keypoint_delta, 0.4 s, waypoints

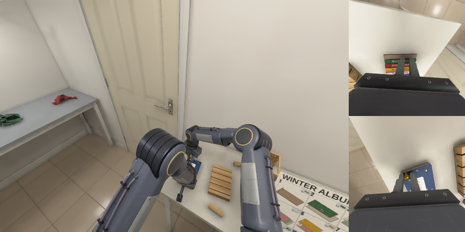R 102 737 519, 0 100 0, 75 0 -66, 17. L 47 755 378, -5 93 36, -89 -20 41, 12. Base. Camera 775, 0 61 79, 100 0 0

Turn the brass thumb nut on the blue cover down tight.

R501501500528500495470500504 L500502500495499502503501498 B500500500
